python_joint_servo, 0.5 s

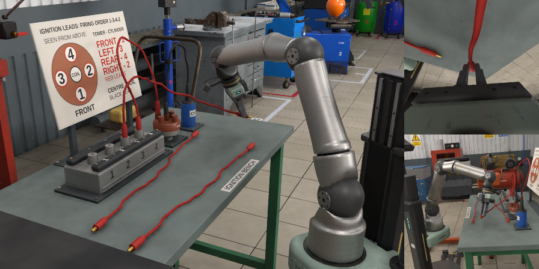R joints 93 23 11 82 -27 80 -61, 5 -534 913, -39 2 -92, -25 -97 9, 15. Torso joints 292. Base. Camera 832 754 1397, -43 -83 -35, -89 46 0
arm.servo_j([1.615, 0.405, 0.193, 1.439, -0.474, 1.400, -1.064])
arm.gripper.move(0.015)
torso.move(0.292)
base.move(0.000, 0.000, 0.000)

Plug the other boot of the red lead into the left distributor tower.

arm.servo_j([1.646, 0.342, 0.240, 1.373, -0.182, 1.338, -0.989])
arm.gripper.move(0.000)
